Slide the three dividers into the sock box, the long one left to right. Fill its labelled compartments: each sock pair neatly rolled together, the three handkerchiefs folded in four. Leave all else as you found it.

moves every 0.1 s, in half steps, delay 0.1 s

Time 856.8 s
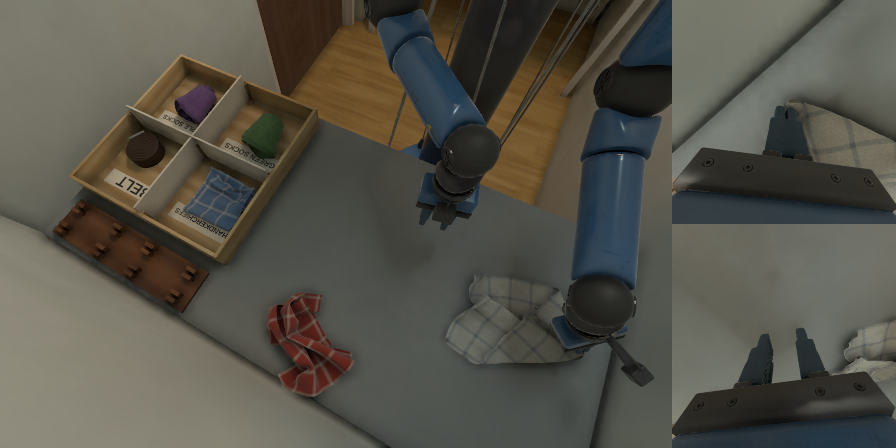C568 R543657318499600495596500473032e521596397 L610674258536590478408531475002e608596345

R476500514 L476500514 B500514499
R478500515 L479500513 B500513500
R482500511 L482500511 B500511500
R484500507 L486500508 B500509500
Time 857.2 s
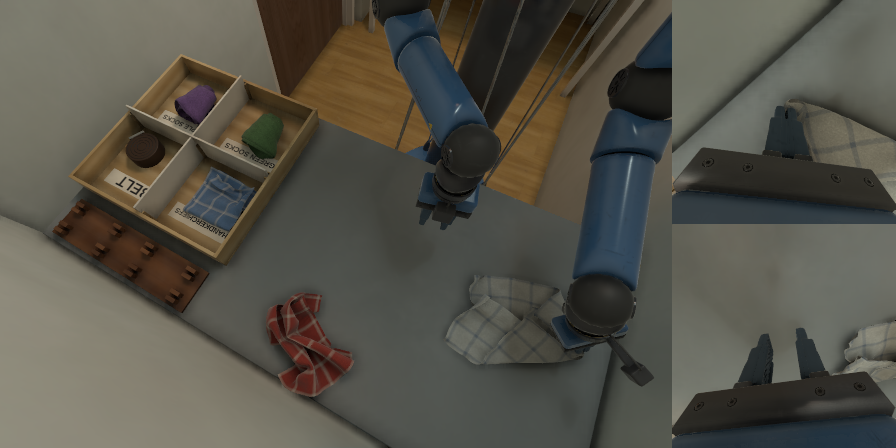C568 R543657318499600495596500473032e525596398 L610674258536590478408531475002e613596344

R489500507 L490500506 B500506500
R494500503 L494500503 B500503500
hold
hold
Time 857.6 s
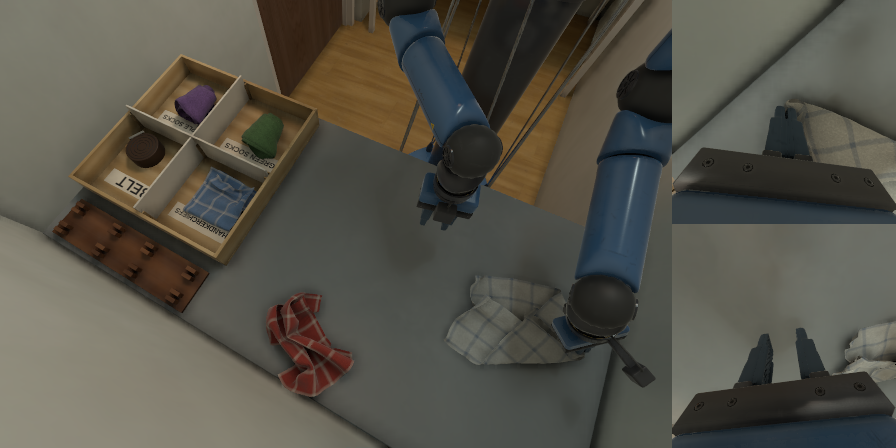C568 R543657317499600495596500472032e526596398 L611674258536590478408531475002e614596343

hold
L500500500
hold
hold
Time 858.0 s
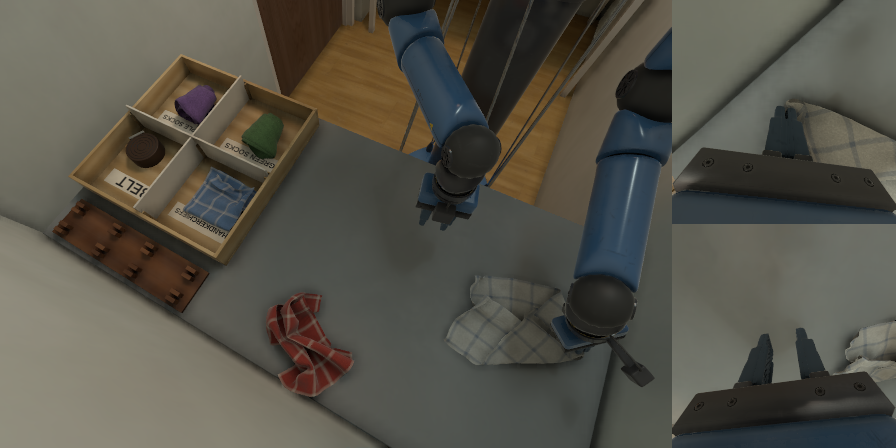C568 R543657317499600495596500472032e526596398 L610674258536590478408531475002e614596343

hold
hold
L500500500500500500511
L502500501500500500524
hold
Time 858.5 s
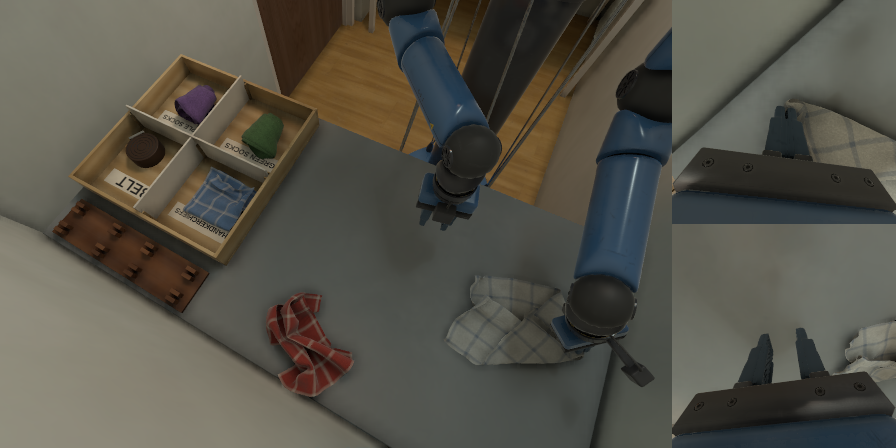C568 R543657317499600495596500472032e526596398 L610674258536590478408531475002e614596343

L502500501500500500526
hold
L500498500
hold
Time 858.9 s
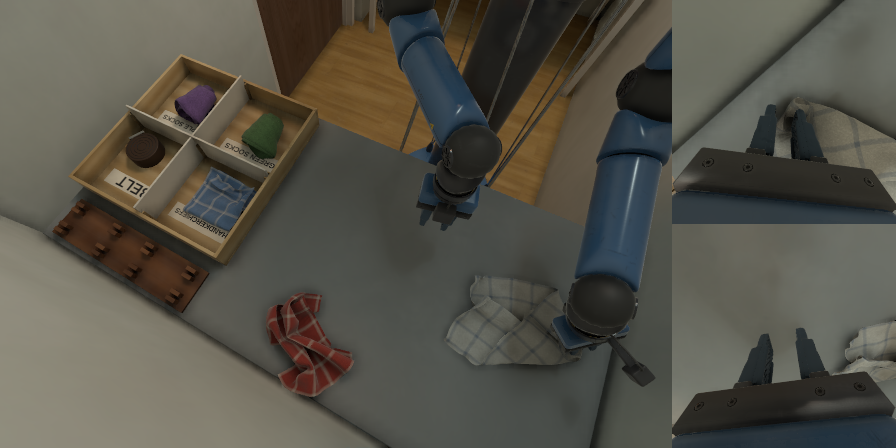C568 R543657317499600495596500472032e526596398 L611674258536590478408531475028e614596343

hold
L500498500
L498494499502500501503
L492478502504500505500
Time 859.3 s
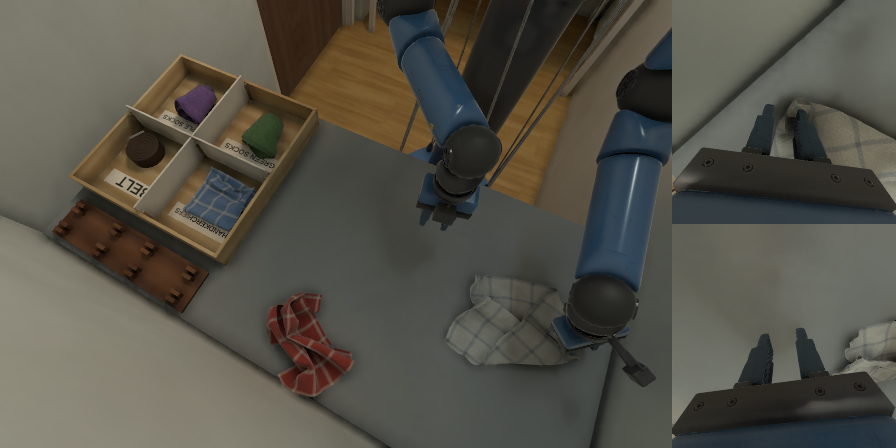C568 R543657317499600495596500472032e526596398 L610673258536591478408531475028e614596343

L484458504504502509504
L475450507506502510500
L466450506507502511500
L459464504507508511500
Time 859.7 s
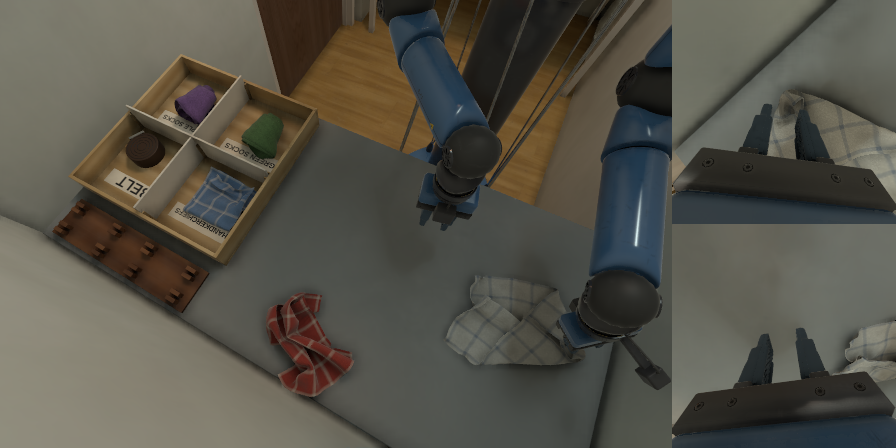C568 R543657317499600495596500472032e526596398 L605663259529594481406525478032e615596345

L452482502508514509500
L443492502508516509500
L436494502508516509500
L432494502508516509500
